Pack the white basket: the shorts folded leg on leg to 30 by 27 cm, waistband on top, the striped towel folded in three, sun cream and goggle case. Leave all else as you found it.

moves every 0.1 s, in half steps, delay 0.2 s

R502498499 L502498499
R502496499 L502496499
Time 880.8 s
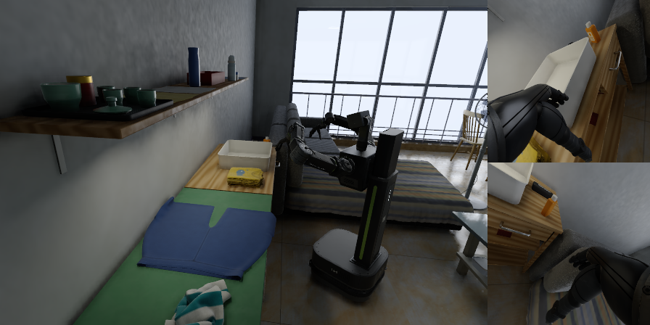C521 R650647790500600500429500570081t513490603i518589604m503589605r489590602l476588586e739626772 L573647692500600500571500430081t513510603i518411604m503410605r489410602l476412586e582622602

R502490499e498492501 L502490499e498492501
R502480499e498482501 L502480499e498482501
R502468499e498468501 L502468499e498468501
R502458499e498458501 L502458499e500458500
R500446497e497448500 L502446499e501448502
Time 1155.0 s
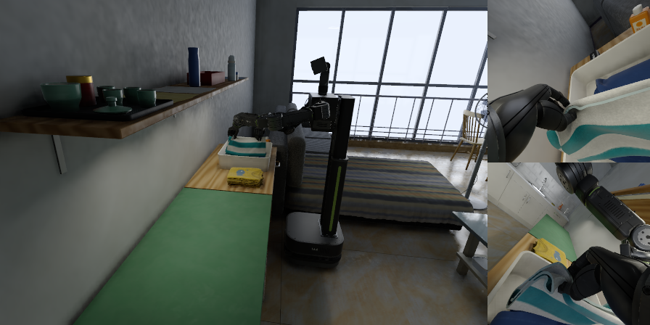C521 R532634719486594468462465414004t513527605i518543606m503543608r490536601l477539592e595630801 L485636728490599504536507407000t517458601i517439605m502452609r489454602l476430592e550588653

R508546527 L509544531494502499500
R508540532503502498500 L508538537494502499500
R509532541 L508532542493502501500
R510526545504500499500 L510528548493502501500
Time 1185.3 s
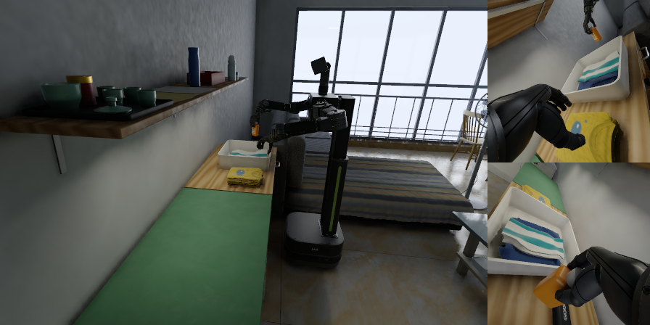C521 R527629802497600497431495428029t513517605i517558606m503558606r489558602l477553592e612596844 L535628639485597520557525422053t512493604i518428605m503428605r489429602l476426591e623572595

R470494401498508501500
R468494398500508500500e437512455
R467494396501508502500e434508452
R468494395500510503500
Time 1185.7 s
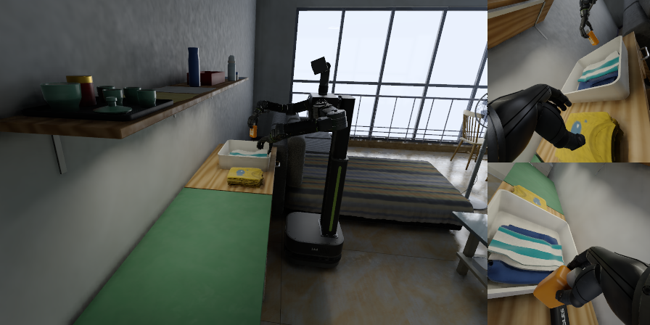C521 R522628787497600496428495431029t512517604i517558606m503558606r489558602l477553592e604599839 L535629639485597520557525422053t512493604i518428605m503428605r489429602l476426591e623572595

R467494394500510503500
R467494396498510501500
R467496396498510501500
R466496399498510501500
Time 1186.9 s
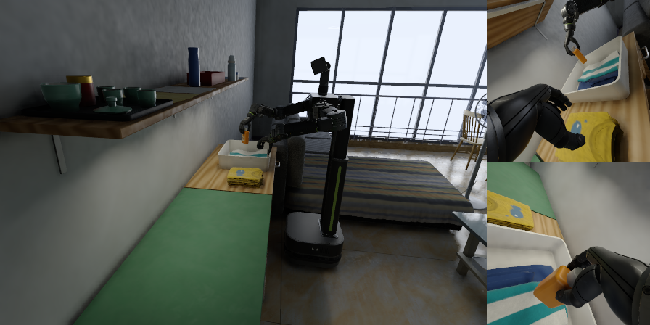C521 R505628739497600497418496443029t512517604i517558606m503558606r489558602l477553592e575602806 L535629639485597520557525422053t512493604i518428605m503428605r489429602l476426591e623572595

R465504398500512500500e470478394
R467506404500512500500e475474397
R472508413501510502500e480468406 L502498503
R477510422500510503500t501523494i500487496r500498500l499500500e483466417
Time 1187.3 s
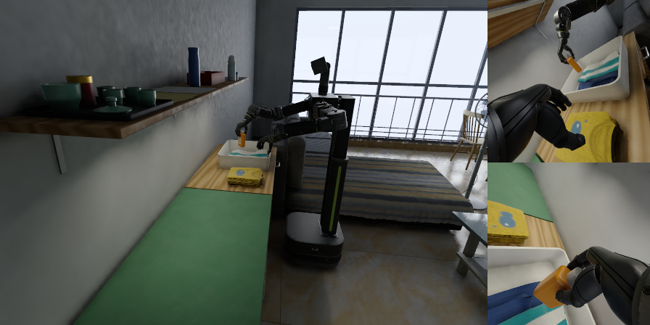C521 R499629722496600497414495449029t512517604i517558606m503558606r489558602l477553592e569600790 L535629639485597520557525422053t512493604i518428605m503428605r489429602l476426591e623572595

R479518435500508503500e489468427
R484528447l501500500e492472438
R488548459498506501500e495478445
R491566469e500488452
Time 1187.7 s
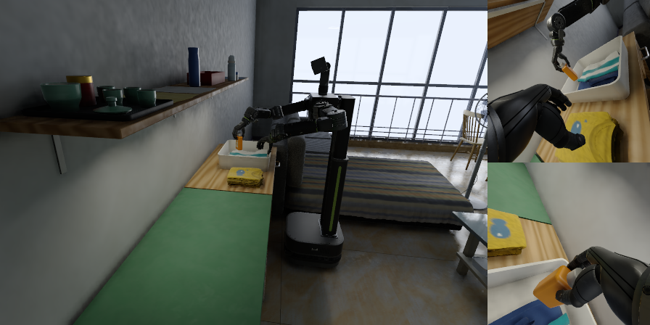C521 R494631708496600498412496453029t512517605i517558605m503558606r489558603l476553592e566595777 L535629639485597520557525422053t512493604i518428605m503428605r489429602l476426591e623572595

R494568479e502494460
R496558488e504502466
R499538496
hold
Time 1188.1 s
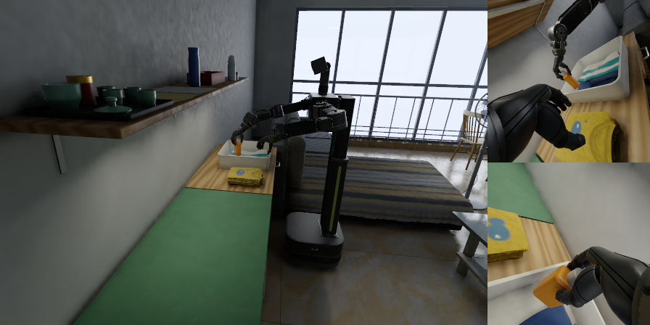C521 R492640702496600498411495456029t512517605i517558605m503558606r489558603l477553592e566593769 L535629639485597520557525422053t512493604i518428605m503428605r489429602l476426591e623572595

hold
hold
Rt502523493r501497499l499500500
hold
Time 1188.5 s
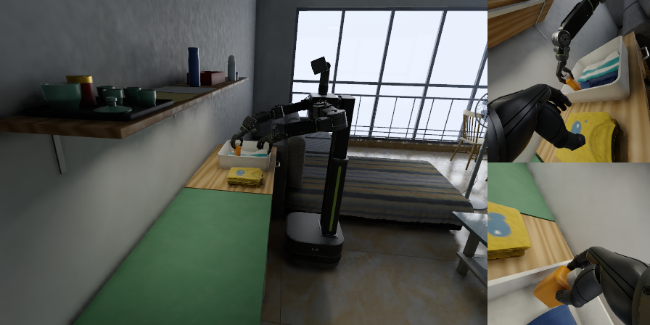C521 R491645701496600498410495456029t512517605i517558605m503558606r489558603l477553592e567594767 L535629639485597520557525422053t512493604i518428605m503428605r489429602l476426591e623572595

hold
hold
R504496502
hold
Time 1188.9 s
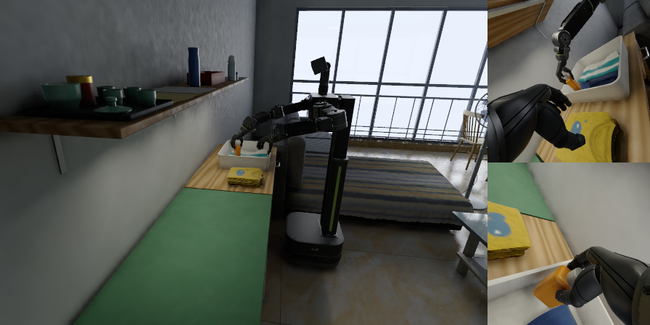C521 R491645701496600498410495456029t512517604i517558605m503558606r490558602l476553592e567594767 L535629639485597520557525422053t512493604i518428605m503428605r489429602l476426591e623572595

R504494502
hold
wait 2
R502502503
R502510503
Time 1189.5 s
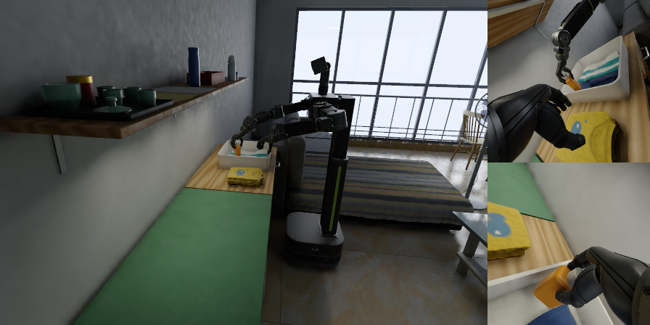C521 R492644701496600498410495456029t512517604i517558605m503558606r490558602l476553592e567593767 L535629639485597520557525422053t512493604i518428605m503428605r489429602l476426591e623572595

R504522505
R505532503
R505538503
R504542502
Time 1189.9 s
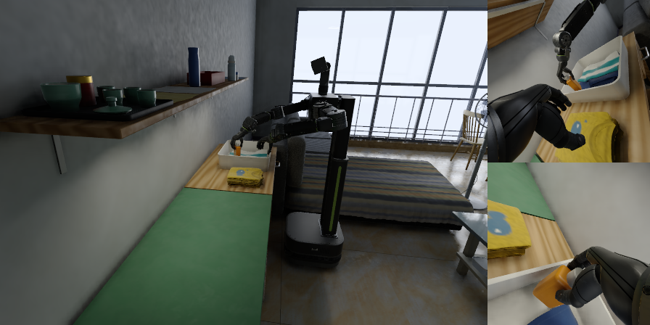C521 R491647701496600498410495456029t512517604i517558605m503558606r490558602l476553592e567594767 L535629639485597520557525422053t512493604i518428605m503428605r489429602l476426591e623572595

R504542502
R502544503
R504544505
R502542503
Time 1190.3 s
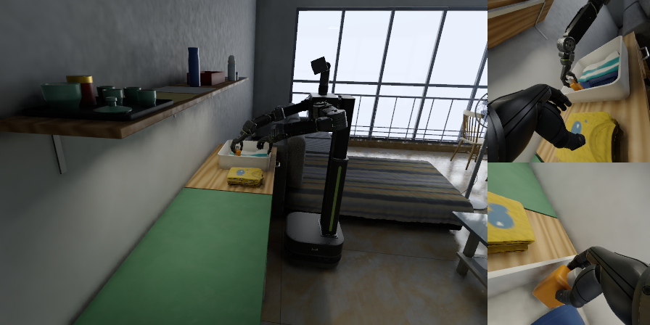C521 R492653701496600498411495456029t512517604i517558605m503558606r490558602l476553592e568597765 L535629639485597520557525422053t512493604i518428605m503428605r489429602l476426591e623572595

R504534502
R504526502
hold
hold
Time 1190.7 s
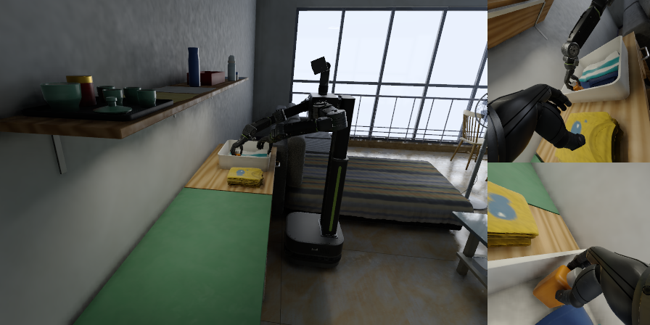C521 R491660702496600498410495456029t513517604i517558605m503558606r490558602l476553592e570600762 L535629639485597520557525422053t512493604i518428605m503428605r489429602l476426591e623572595

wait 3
R504498502
R504500502
hold
R504502502
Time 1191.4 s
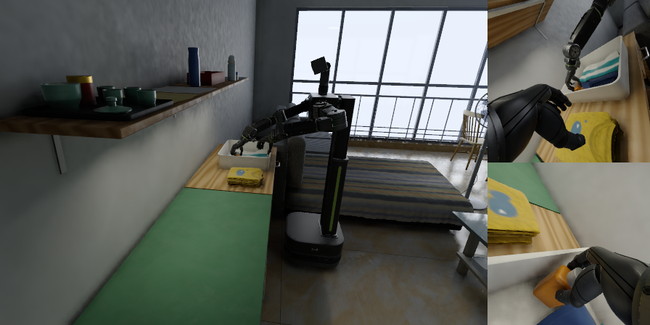C521 R492662702496600498410495456029t513517604i517558605m503558606r490558602l476553592e570601761 L535629639485597520557525422053t512493604i518428605m503428605r489429602l476426591e623572595

hold
hold
hold
Rt501517497i500490498m501494498r500499500l501500500
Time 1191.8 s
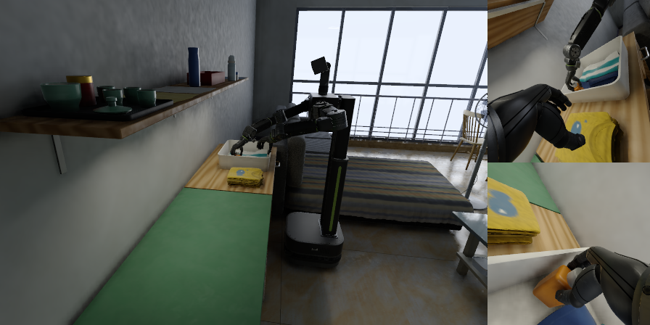C521 R492662701495600498410495456029t512517604i517558605m503558606r490558602l476553592e570601760 L535629639485597520557525422053t512493604i518428605m503428605r489429602l476426591e623572595

Rt500506499i500497499m500498499
Rt500499500i500501500m500501500r500501500l500501500
Rt500499500i500501500m500502500r500501500l499502500
Rt500499500i500502500m500502500r500502500l499503500
Rt500498500i500502500m500502500r500503500l500503500
Rt500495500i500506500m500507500r500507500l500507500
R502496503t500494500i500507500m500508500r500508500l500512500
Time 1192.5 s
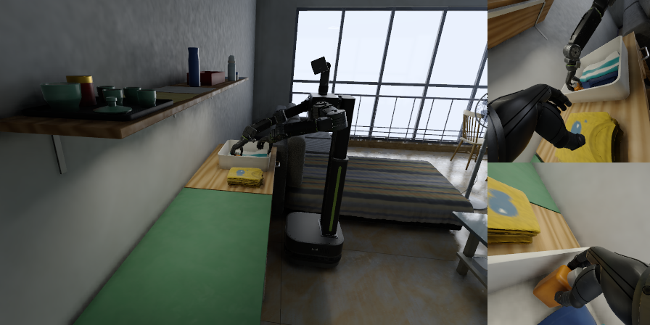C521 R492662701496600498410495456033t512515604i517560606m503560606r490559602l475555592e570601760 L535629639485597520557525422053t512493604i518428605m503428605r489429602l476426591e623572595

Rt500497500m500506500l500511500
Rt501500500l501508500
Rt500501500
Rt500501500
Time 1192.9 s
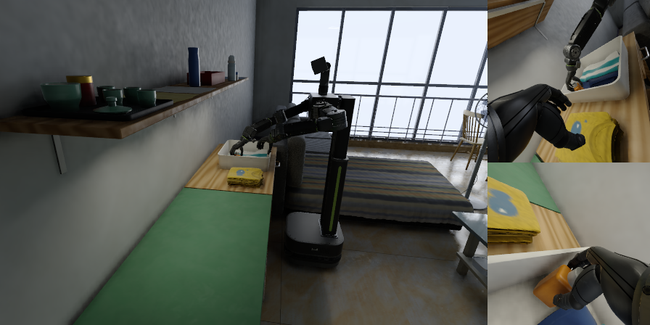C521 R492662702496600498410495456045t512510605i518567605m503568606r490567602l475566592e570601760 L535629639485597520557525422053t512493604i518428605m503428605r489429602l476426591e623572595

R504496502
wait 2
R504496502
R504492502
R504474502
R504456502
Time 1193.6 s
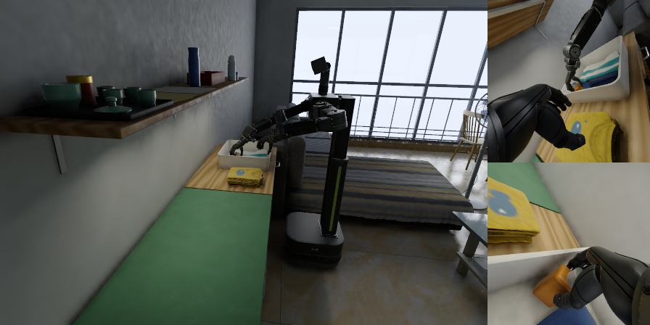C521 R492662702495600498410495456045t513511604i518568605m503568606r490568602l476570592e570601760 L535629639485597520557525422053t512493604i518428605m503428605r489429602l476426591e623572595

R504440502
R504432502
R502428503e485464522
R504432502
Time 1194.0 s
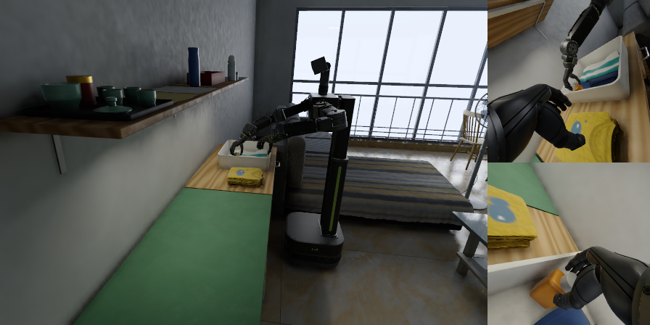C521 R492656702495600498410495456045t513511604i518568605m503568606r490568602l476570592e569600763 L535629639485597520557525422053t512493604i518428605m503428605r489429602l476426591e623572595

R502450503
hold
hold
hold
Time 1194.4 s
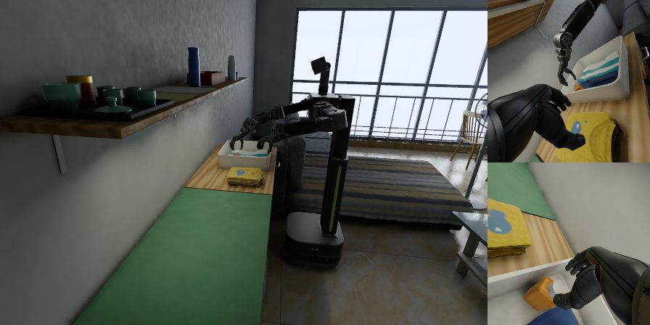C521 R492646702495600498410495456045t513511604i518568605m503568606r490568602l476570592e567595767 L535629639485597520557526422053t512493604i518428605m503428605r489429602l476426591e623572595

hold
hold
R504488515500502500500t500495500i500505500m500505500r500505500l501505499
R505476529500504500500t500489500i500511500m500511500r500511500l501508499
R506462549500508500500t500484500i500516500m500515500r500516500l501511497
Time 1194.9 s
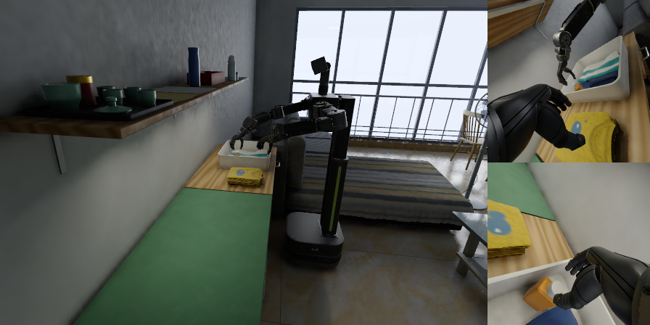C521 R492646702496600498410495456045t513511604i518568605m503568606r490568602l476570592e567594767 L535629639485597520557525422053t512493604i518428605m503428605r489429602l476426591e623572595

R508454568500512500500t500487500i500511500m500513499l500509497
R507460586500514500500i500507499r500507499l499507497
R508470601500516500500i500502500
R511482611500518500500l500502499e507494596
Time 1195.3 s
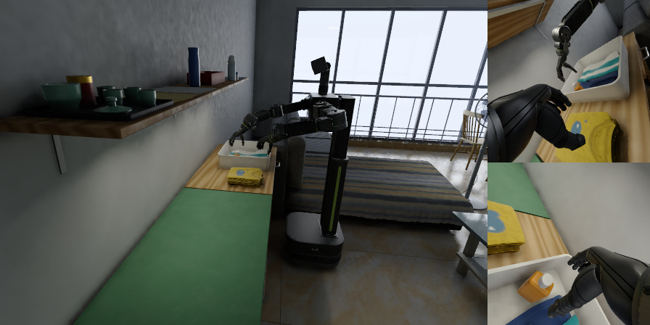C521 R492641709495600498409495460077t512494605i518584606m503584605r489584603l477582589e566593774 L535629639485597521557526422053t512493604i518428605m503428605r489429602l476426591e623572595

R512488618500520500500
R511492621500520500500
R512494623500520497500
R512496625500520497500
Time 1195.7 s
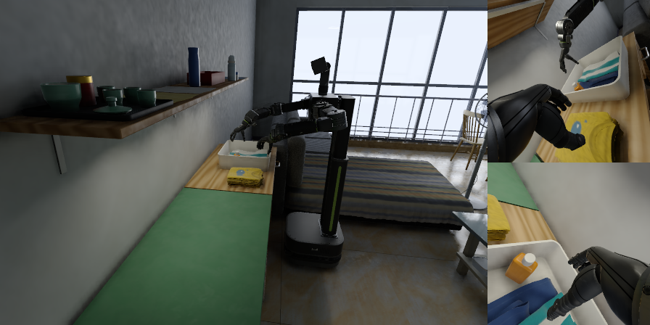C521 R493638725494600498405494469080t512493604i518585605m503586605r489586602l477585588e567592789 L535629639485597521557526422053t512493604i518428605m503428605r489429602l476426591e623572595

R513498627502522499500
R512498628500522500500e534496582
R513498627500522500500e536494578
R512498625500520500500e538492574
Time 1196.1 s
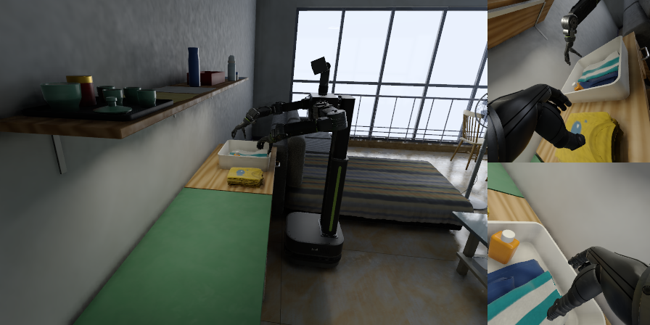C521 R495637744495600499402495479079t512493604i518585606m503586605r489586602l477585588e571592804 L535629639485597521557526422053t512493604i518428605m503428605r489429602l476426591e623572595

R512498625500520500500e540494570
R511498627500520500500e541494565
R511500627500520500500e543496561
R509504631500520497500e546494558
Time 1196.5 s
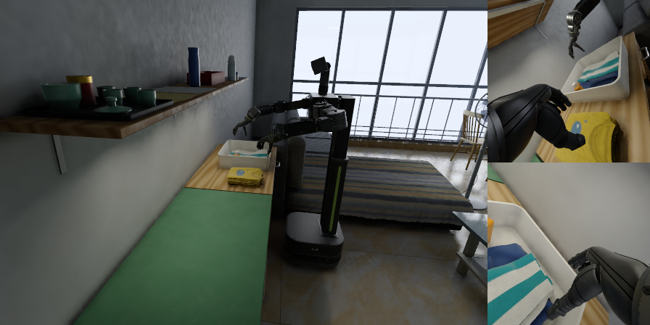C521 R496637764494600500401494490079t512493604i518585606m503586605r489586602l477585588e577591816 L535629639485597521557526422053t512493604i518428605m503428605r489429602l476426591e623572595

R508508636502520499500e545496554
R507514642500520500500e545496551
R506520643500520500500
R505526636500518500500
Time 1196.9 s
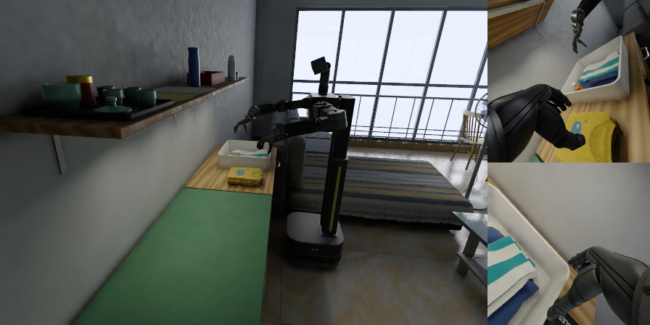C521 R497638784495600500400495501079t512493604i518585606m503586605r489586602l477585588e584591826 L535629639485597520557526422053t512493604i518428605m503428605r489429602l476426591e623572595

R505534623500516500500
R504542596500512500500
R503550572500510500500
R501566547
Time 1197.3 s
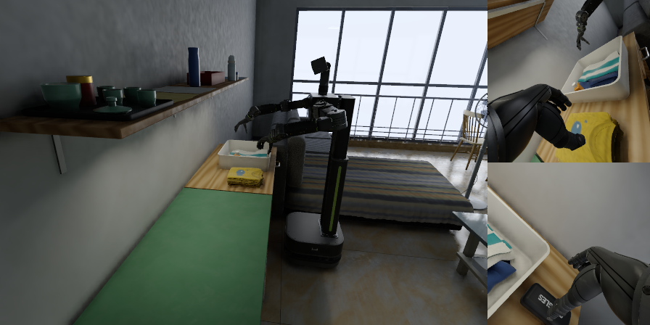C521 R498642804495600500401495511079t512493604i518585606m503586605r489586602l477585588e591591833 L535629639485597520557525422053t512493604i518428605m503428605r489429602l476426591e623572595

R502580529
R502580516
R503570510
R504548505
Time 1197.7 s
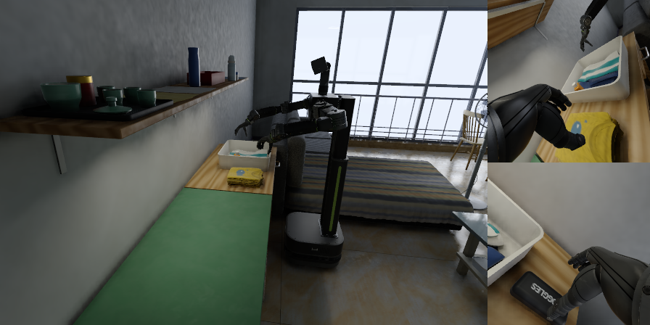C521 R497652812495600500401495514079t512493604i518585606m503586605r489586602l477585588e593594833 L535629639485597520557525422053t512493604i518428605m503428605r489429602l476426591e623572595

hold
hold
hold
hold
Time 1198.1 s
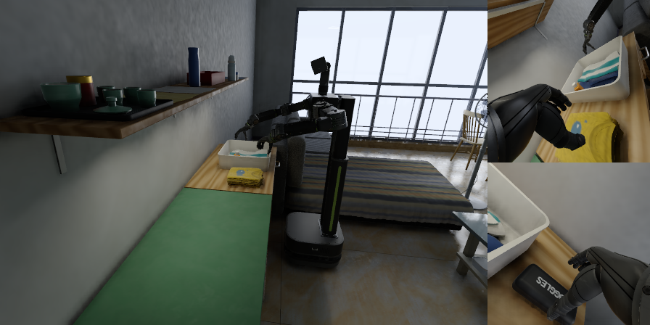C521 R498660813495600500401495514079t512493604i518585606m503586605r489586602l477585588e593599831 L535629639485597520557525422053t512493604i518428605m503428605r489429602l476426591e623572595

R501498502
hold
R501502502
R501512502
R503528500e494506492
R504546502
R504560502
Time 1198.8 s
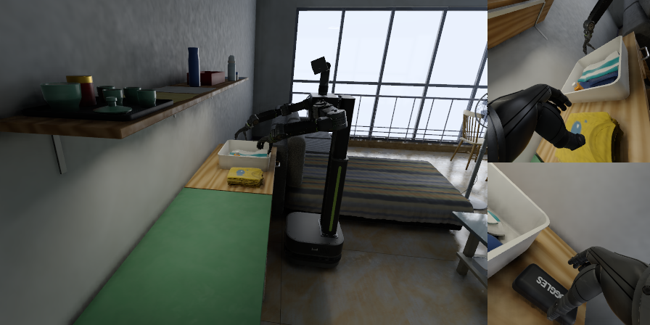C521 R498661813495600501401495514079t512493604i518585606m503586605r489586602l477585588e593599831 L535629639485597520557525422053t512493604i518428605m503428605r489429602l476426591e623572595

R502568503
R503564500
R501552502
R503536500501500502500
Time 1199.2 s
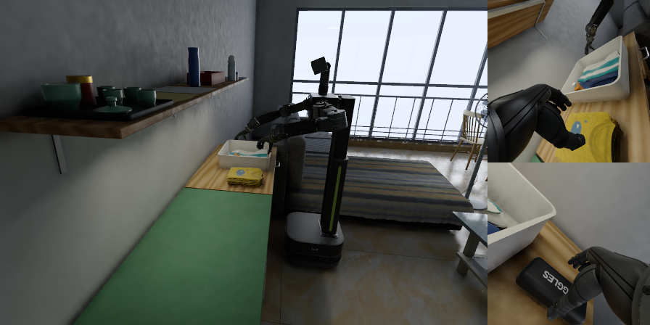C521 R498669813495600500401495514079t512493604i518585606m503586605r489586602l477585588e592602829 L535629639485597520557525422053t512493604i518428605m503428605r489429602l476426591e623572595

hold
hold
hold
hold
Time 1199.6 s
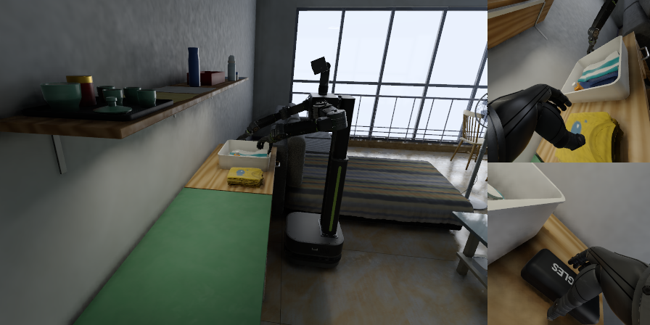C521 R498676813495600501401495514079t512493604i518585606m503586605r489586602l477585588e591605826 L535629639485597520557525422053t512493604i518428605m503428605r489429602l476426591e623572595

hold
hold
R502500499
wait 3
Rt500503500m500497500r500496500l500498501
R503500500500498500500t500505500i500497500m500494500r500494500l500496502
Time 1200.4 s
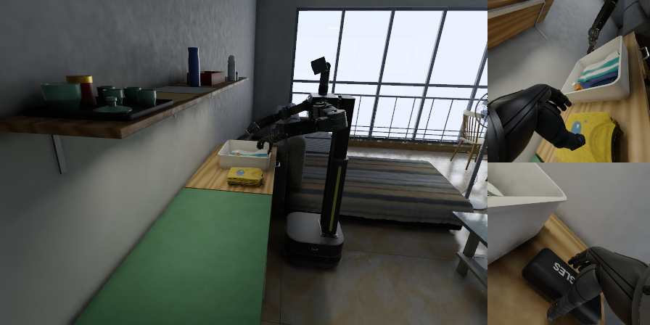C521 R498676813495600501401495514079t512493604i518585606m503586605r489586602l477585588e591605826 L535629639485597520557525422053t512493604i518428605m503428605r489429602l476426591e623572595

Rr500494500
Rt500504500i500497500m500494501r500494500l500497501
Rt500504500i500497500m500494501r500494500l500496502
Rt500505500i500497500m500495500r500494500
Rt500504500i500497500m500495500r500494500l500495502
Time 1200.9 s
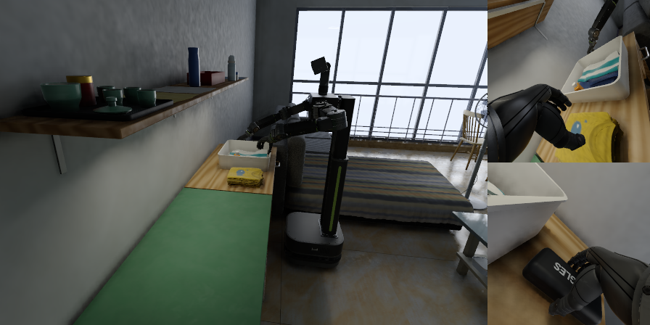C521 R498676813495600501401495513069t513499605i518582606m503580605r490579602l477581590e591605826 L535629639485597520557525422053t512493604i518428605m503428605r489429602l476426591e623572595

Rt500504500i500497500m500495500r500494500
Rt500504500i500497500m500495500r500495500l500496501
Rt500504500m500495500r500495500l500495500
Rt500499500i500497500m500495500r500500501
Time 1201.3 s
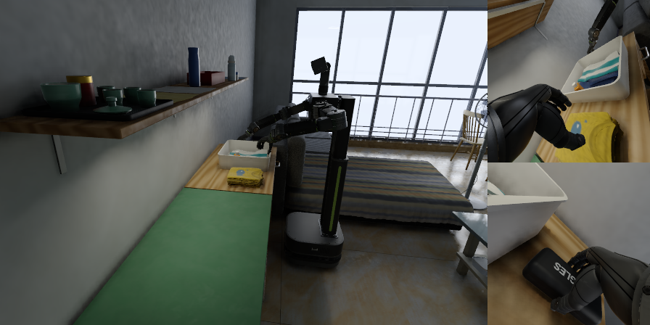C521 R498676813495600501401495513059t513504605i517578606m503573606r490571602l477576592e591605826 L535629639485597520557525422053t512493604i518428605m503428605r489429602l476426591e623572595

Rt500499500m500499500l500496500
Ri500497500r500501500l500495500
Ri500497500l500495500
R503496500l500501500
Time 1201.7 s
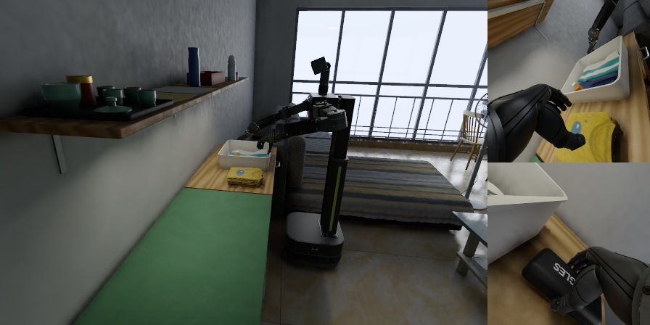C521 R498676813495600501401495513056t513503605i517574606m503569606r489570603l477569592e591605826 L535629639485597520557525422053t512493604i518428605m503428605r489429602l476426591e623572595

R503486500i500497500
R504470502i500497500
R502450503i500497500
R502432503500498500500i500497500
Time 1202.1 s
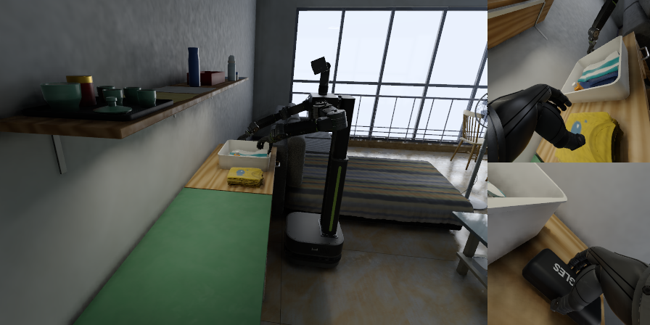C521 R498676813495600501401495513055t513503605i517571606m503569606r489570602l476569592e591605826 L535629639485597520557525422053t512493604i518428605m503428605r489429602l476426591e623572595

R504416502i500496500
R506404498500496500500i500496500e509452531
R509394493500494500500i500494500
R510386484500490500500i500494500
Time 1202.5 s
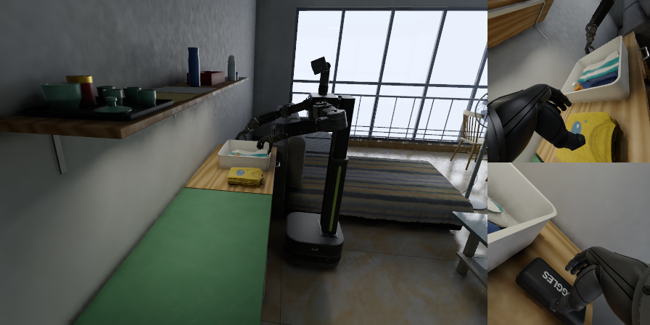C521 R498667813495600501401495513053t513503605i517568606m503569606r489570602l477570592e592602829 L535629639485597520557525422053t512493604i518428605m503428605r489429602l476426591e623572595

R512390473499486498500i500493500
R516400465499484498500i500493500
R517424456499480498500i500493500
R517448451500478500500i500493500
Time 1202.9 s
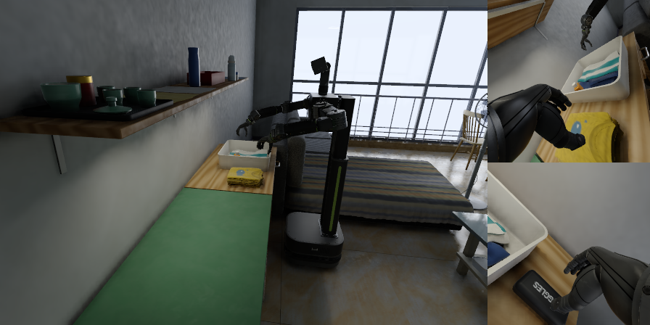C521 R499649810495600501400495507048t513504605i517559606m503569606r489570602l477570592e594594834 L535629639485597520557525422053t512493604i518428605m503428605r489429602l476426591e623572595

R518468442500474500500i500493500
R522478434500470500500i500493500
R525484425499464498500i500493500
R526486416497460500500i500492500e491492495
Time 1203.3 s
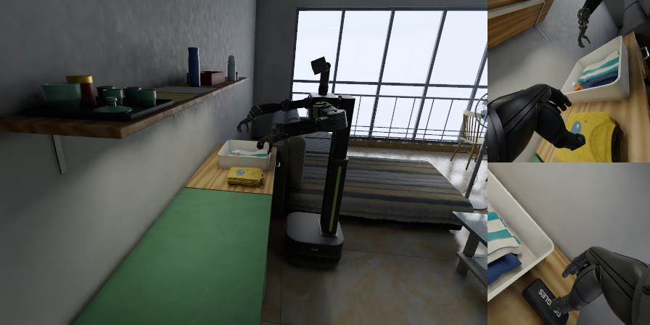C521 R501641802495600501400495496044t513504605i517551606m503569606r489570602l477570592e595590836 L535629639485597520557525422053t512493604i518428605m503428605r489429602l476426591e623572595

R527488408497456500500t500505500i500496498m500498499
R527488402498454501500t500515499i500493496m500495499r500498500
R529492398500452500500t500505500i500498500m500495500r500495500l500496500
R528492394500452500500t500505500m500495500r500495500
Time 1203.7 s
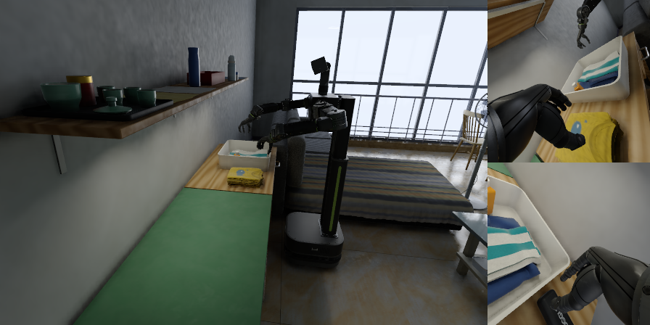C521 R504639791495600499403495478039t513505605i517543606m503569605r489570602l477570592e594589835 L535628639485597520557525422053t512493604i518428605m503428605r489429602l476426591e623572595

R528494394500452500500t500505500m500496500r500495500l500496500
R529494391499452498500m500495500r500495500l500496500
R528496394499454498500t500505500m500495500r500495500l500496500
R527496395499456498500t500505500m500495500r500495500l500495500e462500461
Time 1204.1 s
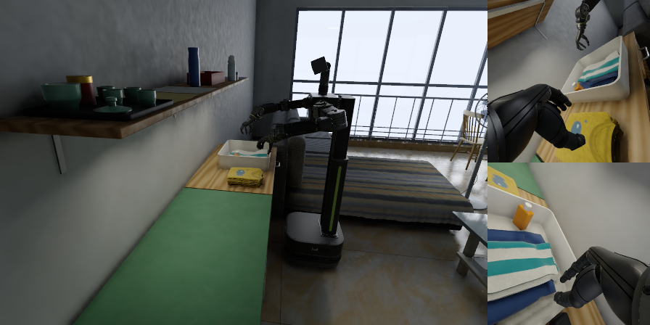C521 R509637773495600498413495451023t513515604i517540605m503562605r489564602l477565592e590590832 L535629639485597520557525422053t512493604i518428605m503428605r489429602l476426591e623572595

R525496396498458501500t500505500m500495500r500495500l500495500
R525498396498460501500t500505500m500495500r500495500l500495500
R526500393498460501500t500505500m500495500r500495500l500495500
R524500392500460500500t500505500m500495500r500495500l501495500
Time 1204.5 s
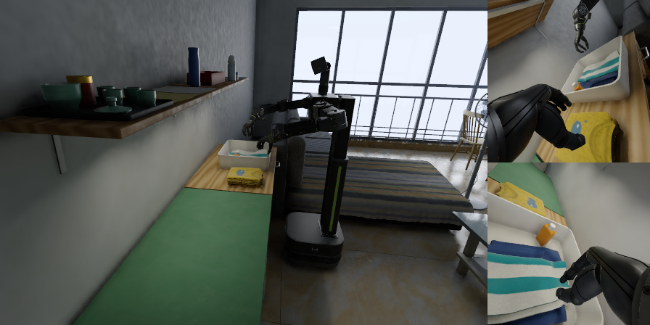C521 R513637756496600497427495432014t513521604i517540605m503556605r489558602l476559592e585590827 L535629639485597520557525422053t512493604i518428605m503428605r489429602l476426591e623572595

R525500389500460500500t500505500m500495500r500495500l501494500
R525500386500460500500t499505500m500495500r500495500l500494500
R525502386500462500500t499505500m500495500r500495500l500494500e457504427
R523504387500464500500t500505500m500495500r500495500l500494500
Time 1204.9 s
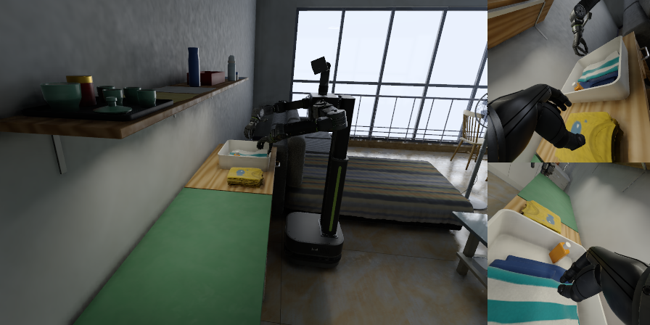C521 R516637739497600496443495418005t513527605i517540605m503550605r489552602l477553592e579591818 L535629639485597520557525422053t512493604i518428605m503428605r489429602l476426591e623572595

R521504391498464501500t500505500m500495500r500495500l500494500
R521504397498466501500t500506500m500496500r500495500
R519504404497468500500t500506500r500495500
R518506412500472500500t501510497i500496499m501498499
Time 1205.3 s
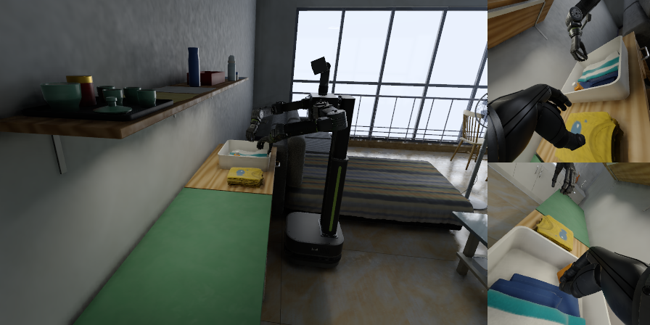C521 R519638721498600496461495408000t512531605i517541605m503544605r489546602l477545592e572592807 L535629639485597520557525422053t512493604i518428605m503428605r489429602l476426591e623572595

R515514422500474500500t502512496i500494498m501497499
R512524432500478500500t502512495m500497499
R510544444498482501500t502517492i499490496m500495498
R507558457498486501500t502513494i498492497m500496498
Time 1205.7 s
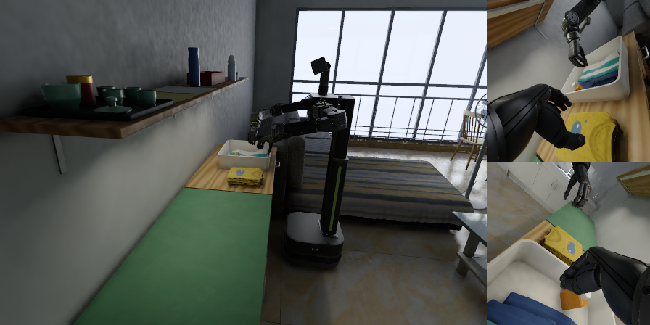C521 R521640708499600496476496403000t512536605i518542605m504542605r489542602l477544592e568594795 L535629639485597520557525422053t512493604i518428605m503428605r489429602l476426591e623572595

R506564469498490501500t502510497i498494498m500497499
R504556479t502511496i498493497e506526465
R504538489498496501500t503516493i499490496m501496498e503514478
Rt502509497i500494498m501498499
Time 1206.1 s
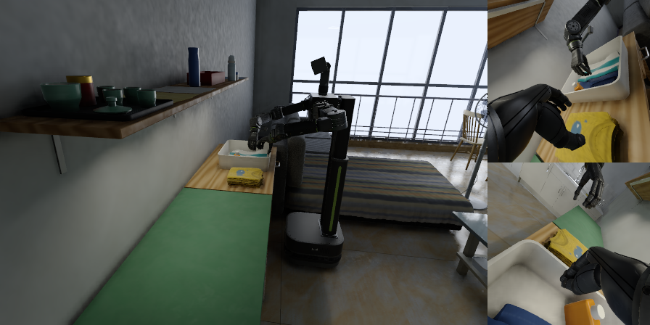C521 R522648701500600495483495402000t511537604i517542605m503541605r489542602l477544592e568599786 L535629639485597520557525422053t512493604i518428605m503428605r489429602l476426591e623572595

Rt503510496
Ri499495498m500497498
Rt502507498i499496499m500498499
Rt502509497i499495498
